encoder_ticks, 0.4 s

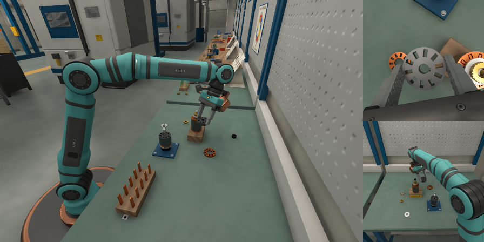R joints -38 17 82 -9 104 -21, 621 390 149, -22 -36 -91, -85 52 0, 58. Camera 829 -254 555, -38 76 -52, 90 43 -3
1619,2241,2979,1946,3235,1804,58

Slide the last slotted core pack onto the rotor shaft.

1567,2050,3178,1809,3117,1400,51
